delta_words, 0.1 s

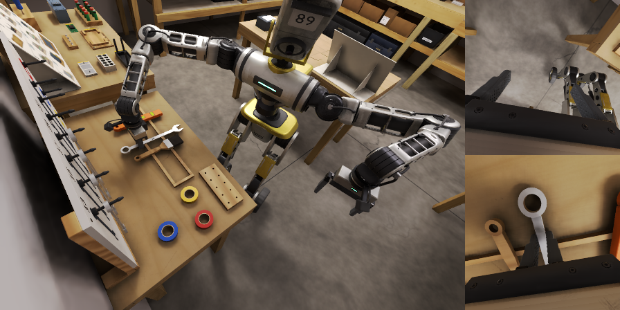R -289 743 579, 0 100 0, -64 0 77, 15. L 413 549 280, 0 100 0, -82 0 58, 110. Base. Camera 760, 12 79 60, 99 -16 0

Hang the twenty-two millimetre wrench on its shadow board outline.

R up 7 tipaway 0 close 15 B500500500
